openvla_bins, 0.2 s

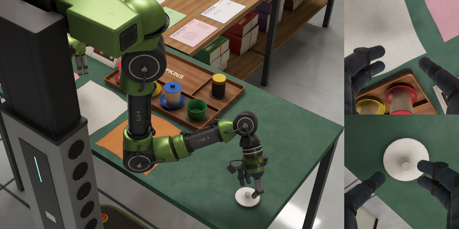R 252 237 1698, 1 74 67, -37 -63 69, 41, tips 0 -30 146, 12 29 147, -12 29 147. L -360 -184 2081, 0 74 67, -29 -65 71, 44, tips 0 31 146, 12 -30 147, -12 -30 147. Base. Camera 2168, -1 -74 -67

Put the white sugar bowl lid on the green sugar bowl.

128 128 129 128 128 128 83 128 128 128 128 128 128 128 128 128 128 128 128 128 128 128 89 128 128 128 128 128 128 128 128 128 128 128 128
